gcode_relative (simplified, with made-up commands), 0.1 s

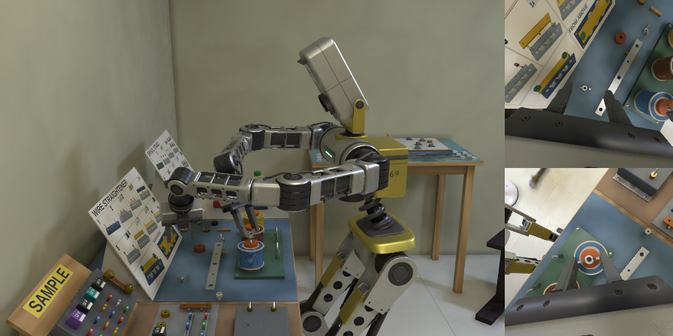R 396 154 137, -28 32 -91, 76 65 0, 40. L 597 187 148, 6 -42 -91, -99 -15 0, 59. Base. Camera 555 1540 733, -12 -95 -28, -99 13 -2

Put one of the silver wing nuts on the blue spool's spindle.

T1 G91 G1 X0.3 Y0.4 Z-3.2 A0.0 B0.0 C0.0 S31.9
